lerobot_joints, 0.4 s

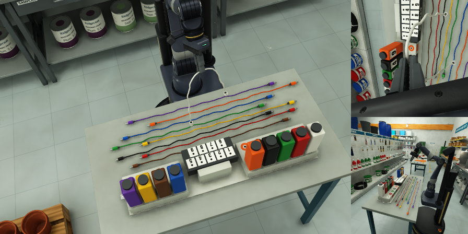R joints 3 -3 58 2 100 70, 394 -11 442, 42 1 -91, -86 -30 -40, 4. Torso joints 378. Base. Camera 1222 -237 1443, -55 7 -83, 27 96 -10
{"j1.pos": 3.1, "j2.pos": -3.3, "j3.pos": 58.1, "j4.pos": 1.7, "j5.pos": 100.3, "j6.pos": 70.1, "grip.pos": 4, "t1.pos": 378.1, "forward.pos": 0.0, "left.pos": 0.0, "turn_left.pos": 0.0}

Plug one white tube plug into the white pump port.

{"j1.pos": 13.5, "j2.pos": -10.4, "j3.pos": 79.9, "j4.pos": 4.5, "j5.pos": 94.3, "j6.pos": 43.4, "grip.pos": 6, "t1.pos": 378.1, "forward.pos": 0.0, "left.pos": 0.0, "turn_left.pos": 0.0}
